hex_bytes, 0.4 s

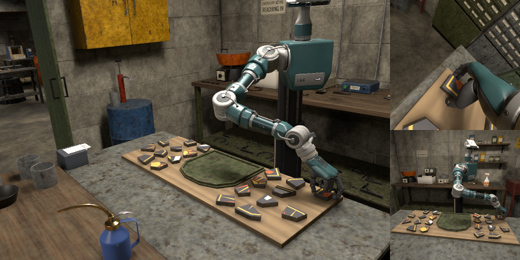R 428 601 1007, -1 100 0, 78 1 -62, 60, tips 15 9 124, 23 85 125, 6 85 125, -10 40 66, -21 39 60. Base. Camera 636, -2 32 95, 100 6 0

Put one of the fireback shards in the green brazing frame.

8077FC7E68008008008378028308008007BE8007FF7BE801800800800800800800800800800
